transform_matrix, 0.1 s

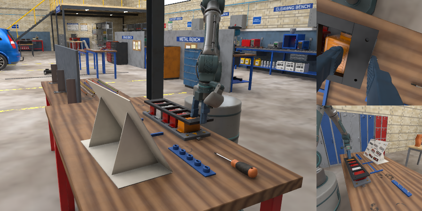R 355 327 941, 0 -7 -100, 4 100 -7, 53. Base. Camera 1096 1183 1301, -50 -83 -25, -86 51 1
matrix: -0.999 0.041 0.000 0.355 0.041 0.997 -0.066 0.327 -0.003 -0.066 -0.998 0.941; gripper: 0.053
base: 0.000 0.000 0.000

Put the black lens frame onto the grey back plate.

matrix: -0.999 0.041 0.002 0.355 0.041 0.997 -0.065 0.325 -0.004 -0.065 -0.998 0.937
